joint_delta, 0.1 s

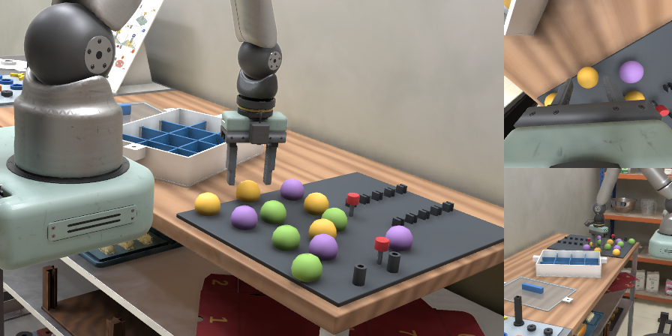R joints -12 37 -4 125 7 19 -61, 445 65 51, 0 0 -100, 90 -44 0, 58. Torso joints 589. Base. Camera -456 -892 499, 65 69 -31, 74 -66 8

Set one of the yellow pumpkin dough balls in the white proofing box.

R506530507496501473498500 B500500500
